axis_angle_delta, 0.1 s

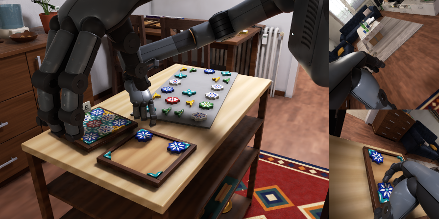R 524 -113 831, -1 -1 -100, -46 89 0, 37, tips 17 10 113, 27 83 115, 6 44 69, -13 40 62. L 428 443 1162, 0 0 -100, -49 -87 0, 96, tips 17 13 122, 29 -106 123, 6 -107 125, -18 -107 121. Base. Camera 315 716 1285, 16 -89 -44, -99 -17 -1

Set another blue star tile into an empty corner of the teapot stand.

right position: -0.1 -5.8 0.0; rotation: 0.00 -0.01 -1.00 9.5; gripper: 3.8; thumb: 0.0 -0.1 0.1; index: 0.0 0.0 0.0; middle: 0.0 0.0 0.5; ring: 0.0 0.0 0.4
left position: 0.0 -0.1 0.0; rotation: 0.94 -0.34 0.00 0.1
base: 0.0 0.0 0.0
